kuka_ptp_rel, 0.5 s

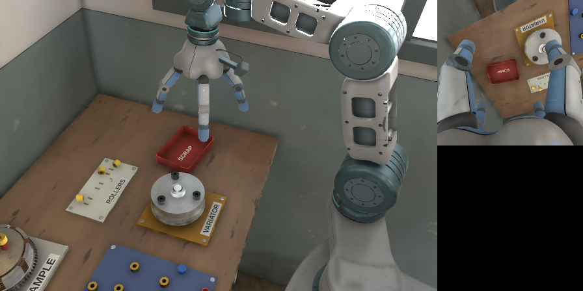R joints 67 -68 11 83 -7 86 -29, 495 -138 223, 0 1 -100, 81 59 0, 160, tips 0 -93 158, 93 0 158, 0 93 158, -93 0 158. Torso joints 486. Camera 130 449 764, 34 -64 -69, -86 -52 5

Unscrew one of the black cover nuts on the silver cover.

PTP_REL {A1 9.65, A2 -16.05, A3 5.03, A4 -4.42, A5 4.18, A6 -0.67, A7 13.78}
SET_torso({t1 1.0})
